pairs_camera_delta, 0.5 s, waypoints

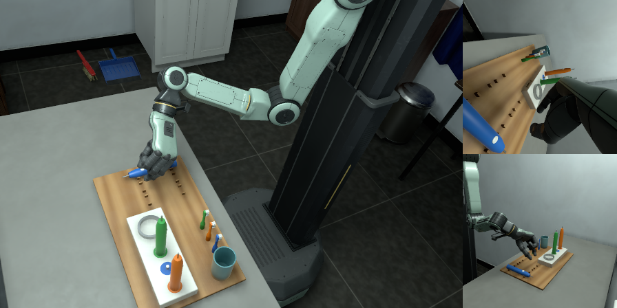R -240 44 1111, -64 69 34, 46 70 -55, 14, tips 19 33 148, 21 79 150, 8 53 89, -13 48 79. Camera 1836, 15 -66 -74

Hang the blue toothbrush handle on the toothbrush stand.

position x=-43 y=-12 z=+62 rotation rx=+1.4 ry=+1.2 rz=-0.6 grip=-1 thumb thumb_x=+1 thumb_y=+0 thumb_z=+0 index index_x=+1 index_y=-1 index_z=+0 middle middle_x=+0 middle_y=+0 middle_z=+0 ring ring_x=+0 ring_y=+1 ring_z=-1
